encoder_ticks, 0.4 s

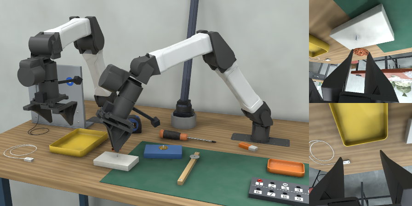R joints 1 24 76 80 90 1, 396 -295 916, 0 0 -100, 0 100 0, 75. L joints 48 39 68 42 89 0, 411 -92 861, 33 -40 -86, 75 66 -2, 29. Camera 1274 357 1277, -90 -34 -28, -35 94 -1
2057,2327,2911,2956,3071,2054,75,2590,2495,2823,2524,3055,2045,29

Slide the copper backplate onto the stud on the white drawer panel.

2057,2327,2911,2956,3071,2054,75,2592,2499,2817,2524,3055,2045,25
